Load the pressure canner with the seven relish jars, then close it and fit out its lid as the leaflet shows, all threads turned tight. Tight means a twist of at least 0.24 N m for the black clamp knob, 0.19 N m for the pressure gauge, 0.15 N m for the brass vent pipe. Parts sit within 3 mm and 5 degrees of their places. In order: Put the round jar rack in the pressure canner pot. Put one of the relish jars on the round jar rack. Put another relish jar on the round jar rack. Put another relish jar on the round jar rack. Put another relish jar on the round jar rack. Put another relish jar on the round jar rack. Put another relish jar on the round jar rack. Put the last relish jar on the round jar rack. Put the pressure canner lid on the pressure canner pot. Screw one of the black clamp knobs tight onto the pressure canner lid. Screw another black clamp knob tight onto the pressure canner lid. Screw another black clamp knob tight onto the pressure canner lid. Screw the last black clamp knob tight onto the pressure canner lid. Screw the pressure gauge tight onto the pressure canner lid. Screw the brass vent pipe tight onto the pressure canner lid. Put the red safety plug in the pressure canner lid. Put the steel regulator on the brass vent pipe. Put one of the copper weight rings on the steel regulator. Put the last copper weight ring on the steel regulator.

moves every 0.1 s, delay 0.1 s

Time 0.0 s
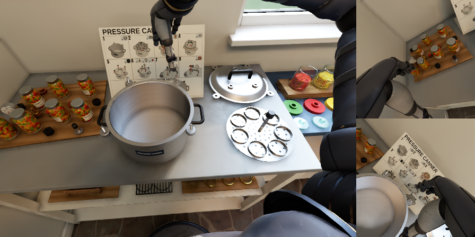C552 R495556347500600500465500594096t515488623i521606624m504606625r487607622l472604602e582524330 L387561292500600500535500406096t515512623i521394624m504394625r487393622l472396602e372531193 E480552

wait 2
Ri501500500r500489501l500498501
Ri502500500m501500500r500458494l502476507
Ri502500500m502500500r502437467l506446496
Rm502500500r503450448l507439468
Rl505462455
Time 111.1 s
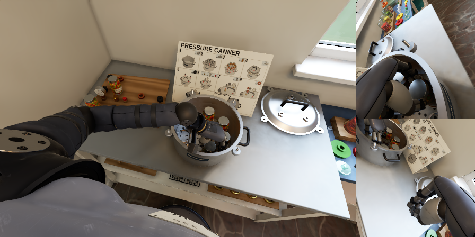C557 R625609288499600500458500591000t514542623i523549625m506550625r490542560l479540554e627584193 L535652320500600499400500500038t516482624i524428625m506428625r490457556l478458551e431604318 E525557

Lt500492499i500504499m500503499
Lt499501500i500499500m500499500r500501500
Lt499502500i500498500m500498500
Lt499503500i500497500m500497500
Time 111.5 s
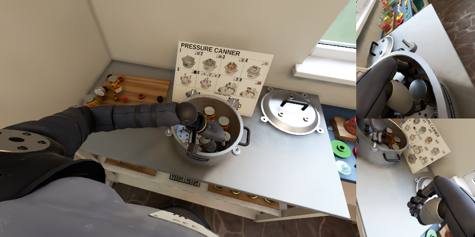C557 R625609288499600500458500591000t514542623i523549625m506550625r490542560l479540554e628584193 L535652320500600499400500500042t515484624i524426625m506426625r490458556l478458551e431604318 E525557

Lt500503500i500496500m500496500
Lt500507500i500491500m500491500r500501504l501502504
Lt500505500l500501503
Lr500501507l501502506
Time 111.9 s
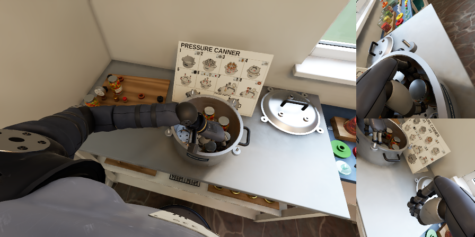C557 R625609288499600500458500591000t514542623i523549625m506550625r490542560l479540554e628584193 L535652320500600499400500500054t515489624i524420626m506420625r490459558l478460553e431604318 E525557

Ll500501503
Lr500501505l500500503
Lr500500502l500500502
Lt500499500r500500502
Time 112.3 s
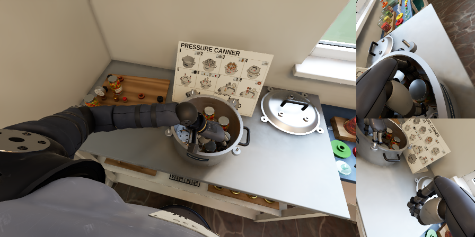C557 R625609288499600500458500591000t514542623i523549625m506550625r490542560l479540554e628584193 L535652320500600499400500500059t515491624i524417625m506417625r490460565l478461558e431604318 E525557

hold
Ll501500501
L500499500
L499490500
L498477502l500500501
L493463509500498500500
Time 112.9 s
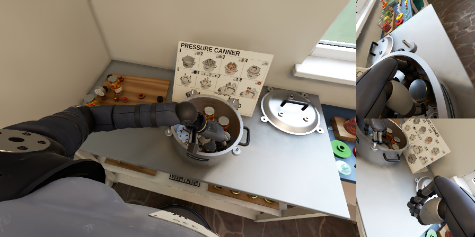C557 R625609288499600500458500591000t514542623i523549625m506550625r490542560l479540554e627584193 L535649320500600499400500500058t515490624i524417625m506417625r490460566l479461559e431603319 E525557

L486454518500495500500
L473464531500491500500
L462479543500488500500
L456493550500487500500
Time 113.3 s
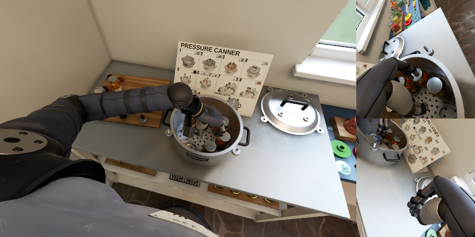C557 R625609288499600500458500591000t514542623i523549625m506550625r490542560l479540554e627584193 L526634330501600499400500490058t515490624i524417625m506417625r490460566l479461560e421594322 E525557

L455500552500487500500
L454504551500486500500
L452504549500486500500
L450505547500486501500
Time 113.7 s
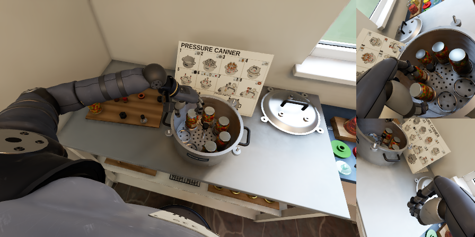C557 R625608288499600500458500591000t514542623i523549625m506550625r490542560l479540554e628584193 L507634352501600499404501470058t515490624i524417625m506417625r490460566l479461560e407585318 E525557

L449505545500486501500
L447506542500486500500
L445506540501486500500e479480490
L444506539501485501500e482481491
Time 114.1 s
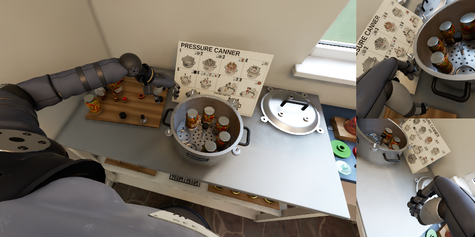C557 R625608288499600500458500591000t514542623i523549625m506550625r490542560l479540554e628584193 L485636370501600499413500451058t515490624i524417625m506417625r490460566l479461560e397577314 E525557

L444507538500486501500
L444508536500486500500
L443507536500486500500
L443506537501486501500
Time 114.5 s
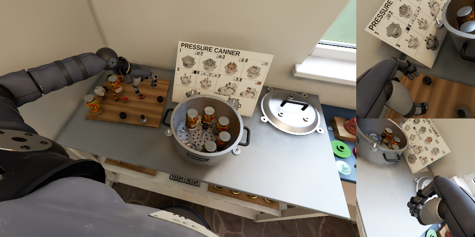C557 R625609288499600500458500591000t514542623i523549625m506550625r490542560l479540554e627584193 L461639386501600499425500434058t515490624i524417625m506417625r490460566l479461560e393573311 E525557

L443507537501486501500
L443507537500486500500
L444507536500486500500
L449506534501487501500
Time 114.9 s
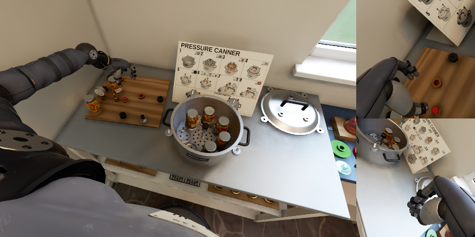C557 R625609288499600500458500591000t514542623i523549625m506550625r490542560l479540554e628584193 L436642402501600499440500420058t515490624i524417625m506417625r490460566l479461560e395575312 E525557

L456506529500489501500
L469506521500492501500
L481506513501495501500
L492503506
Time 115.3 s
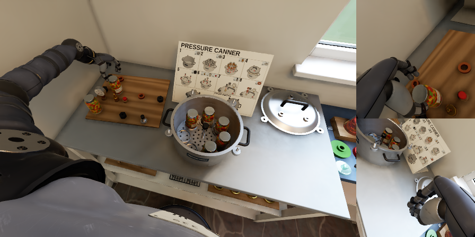C557 R625609288499600500458500591000t514542623i523549625m506550625r490542560l479540554e628584193 L420644412501600499451500413058t515490624i524417625m506417625r490460566l479461560e399577316 E525557

L498500502
L500500500500500500500
hold
hold
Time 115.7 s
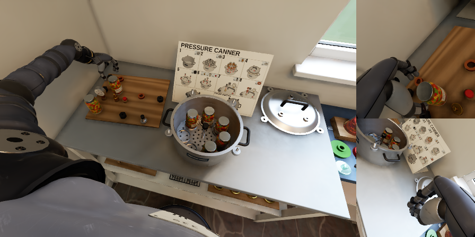C557 R625609288499600500458500591000t514542623i523549625m506550625r490542560l479540554e628584193 L418645414500600500453500412058t515490624i524417625m506417625r490460566l479461560e401578317 E525557

hold
L501507500
L501514500
L501518500
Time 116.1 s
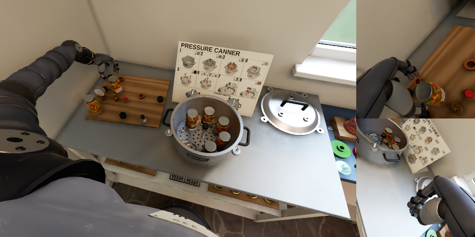C557 R625609288499600500458500591000t514542623i523549625m506550625r490542560l479540554e628584193 L418647414500600500453500412058t515490624i524417625m506417625r490460566l479461560e401579317 E525557

L500516500
L500510500
hold
hold
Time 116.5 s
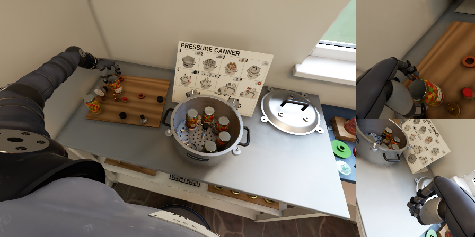C557 R625609288499600500458500591000t514542623i523549625m506550625r490542560l479540554e628584193 L418652414500600500453500412058t515490624i524417625m506417625r490460566l479461560e404582318 E525557

hold
L500500500t500495500i500505500m500505500
hold
Lt500495500i500505500m500505500
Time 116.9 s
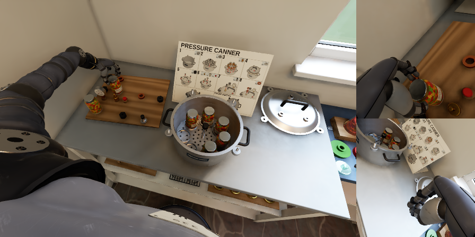C557 R625609288499600500458500591000t514542623i523549625m506550625r490542560l479540554e628584193 L418652414500600500453500412053t515487624i524419625m506419625r490460566l479461560e404582318 E525557

Lt500496500i500505500m500505500
Lt500496500i500505500m500505500
Lt500501500i500505500m500505500
Li500505500m500505500
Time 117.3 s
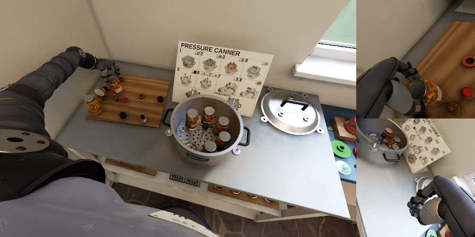C557 R625609288499600500458500591000t514542623i523549625m506550625r490542560l479540554e628584193 L418652414500600500453500412043t515484625i524426626m506426625r490460566l479461560e404582318 E525557

Li500505500m500501500
Lt500493499i499503499m500502499
Lt501481497i499506499m500507498r500500497l500500498
Lt502471493i499511497m500512496l501500497
Lt502471493i499514497m500513496r500500497
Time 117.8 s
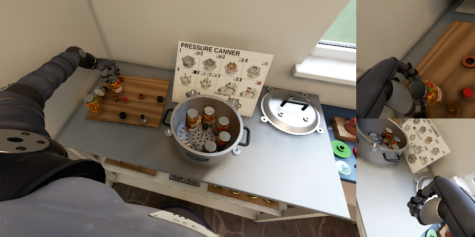C557 R625609288499600500458500591000t514542623i523549625m506550625r490542560l479540554e628584193 L418652414500600500453500412040t515483624i524428625m506427625r490460566l478461559e404582318 E525557

L501494499t501480496i499510498m500510497r500500497l501499497
L502484499500501500500t501482497m499509497r500500497e491490498
L508478494500505500500t502480496m499510497r500500497l500500498e487486496
L517477486500512500500t502477495i498511497m499511496r500500497l500500498e485487493
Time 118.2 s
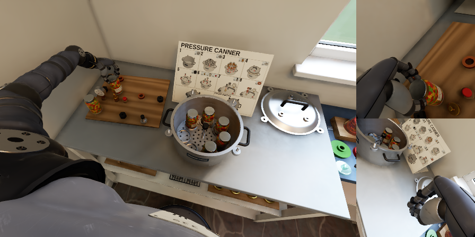C557 R625608287499600500458500591000t514542623i523549625m506550625r490542560l479540554e628584192 L419649413500600500452500412039t515482624i524428625m506428625r490460561l479460555e401579316 E525557

L528480477500519500500t502474494i498513497m500512496l500500498e485489491
L537479471500524500500t502472493m500513496r500499497l500499498
L543478466500529500500l500499498
L548477462500532499500t502473493
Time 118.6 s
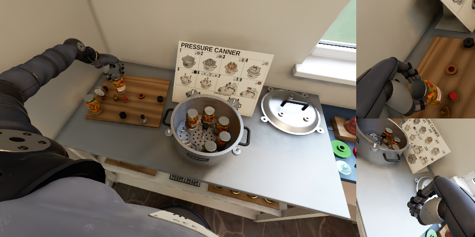C557 R625608288499600500458500591000t514542623i523549625m506550625r490542560l479540554e628584193 L432640403500600500428500430038t515482624i524428625m506428625r490459558l478459553e395574313 E525557

L550476460499534499500
L551475460499534499500i498514496r500499499l500499499
L551474461500534500500
L551475461500534500500
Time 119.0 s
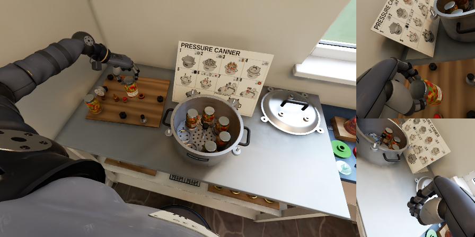C557 R625608288499600500458500591000t514542623i523549625m506550625r490542560l479540554e628584193 L453631387500600500404500472038t515482624i524428625m506428625r490459556l478458551e395573313 E525557

L551475460499535499500r499498499e515504514
L551476460499535499500e520506517
L552475460499534499500e526509520
L552475460499534500500e531510522
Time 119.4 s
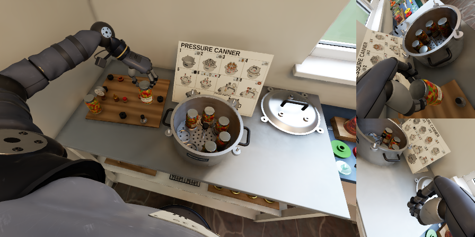C557 R625608288499600500458500591000t514542623i523549625m506550625r490542560l479540554e628584193 L471622372500600500401500516038t515482624i523428625m506428625r490457556l478458551e400575318 E525557

L551475461500534500500e537509524
L551475461500534500500e543508525
L549482461499533500500e546508523
L546495464499531500500e547509519
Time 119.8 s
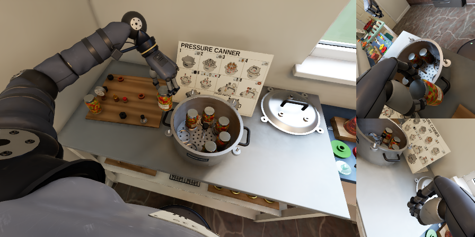C557 R625609288499600500458500591000t514542623i523549625m506550625r490542560l479540554e628584193 L493612356500600500421500561038t515482624i523428625m506428625r489457556l478458551e415579327 E525557

L536517471499524500500
L523542482500515499500
L510559491500508499500
L503561497
